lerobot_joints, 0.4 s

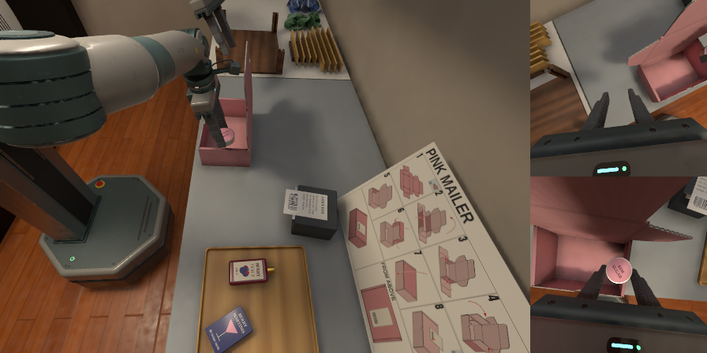R joints 99 23 -112 103 81 -69 86, 628 -77 118, 20 -2 -98, -6 -100 1, 57. L joints 94 55 -95 115 74 -67 44, 645 258 201, 40 -16 -90, -34 -94 2, 45. Torso joints 724. Base. Camera 685 -613 660, 9 58 -81, 100 -6 6
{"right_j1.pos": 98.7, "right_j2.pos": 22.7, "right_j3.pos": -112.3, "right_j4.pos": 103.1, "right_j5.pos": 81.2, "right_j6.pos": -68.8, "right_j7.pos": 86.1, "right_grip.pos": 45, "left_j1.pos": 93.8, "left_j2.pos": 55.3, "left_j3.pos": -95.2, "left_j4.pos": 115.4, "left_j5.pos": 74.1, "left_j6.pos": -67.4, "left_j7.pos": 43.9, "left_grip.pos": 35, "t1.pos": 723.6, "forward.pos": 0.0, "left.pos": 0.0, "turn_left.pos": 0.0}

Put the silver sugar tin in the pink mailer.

{"right_j1.pos": 97.0, "right_j2.pos": 10.4, "right_j3.pos": -110.0, "right_j4.pos": 91.5, "right_j5.pos": 84.0, "right_j6.pos": -69.9, "right_j7.pos": 86.4, "right_grip.pos": 35, "left_j1.pos": 93.9, "left_j2.pos": 55.3, "left_j3.pos": -95.2, "left_j4.pos": 115.5, "left_j5.pos": 74.2, "left_j6.pos": -67.5, "left_j7.pos": 44.0, "left_grip.pos": 35, "t1.pos": 722.6, "forward.pos": 0.0, "left.pos": 0.0, "turn_left.pos": 0.0}
